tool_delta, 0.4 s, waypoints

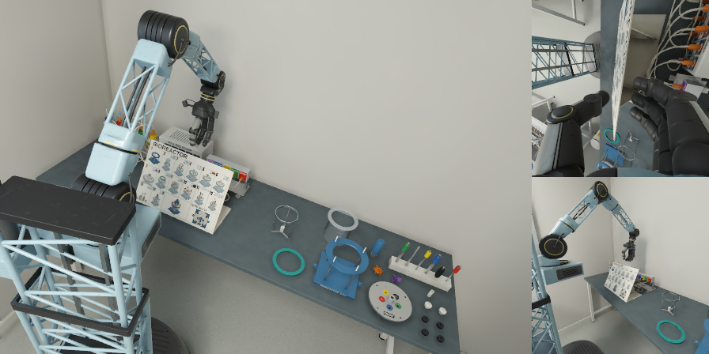R -155 882 1290, -15 91 -38, 28 40 87, 37, tips 0 -31 176, 30 29 178, 0 29 178, -30 29 178. Base. Camera 2015, 11 62 78, 98 -17 0

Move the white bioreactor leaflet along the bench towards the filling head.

R503431475489499500534t500482500i500519500m500518500r500518500 B500500500
